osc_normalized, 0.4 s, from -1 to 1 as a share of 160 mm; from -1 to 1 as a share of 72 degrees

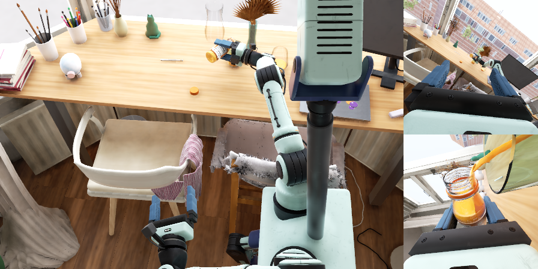R 260 -787 144, 96 -29 0, 0 0 -100, 60. L 271 66 389, 18 -98 -7, -91 -19 38, 94. Camera 89 533 1341, 12 -58 -81, -99 -15 -4

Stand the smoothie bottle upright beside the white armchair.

[0.002, 0.000, -0.071, -0.108, 0.089, 0.001, -0.06, 0.000, 0.000, 0.000, 0.000, 0.000, 0.000, -1.00]
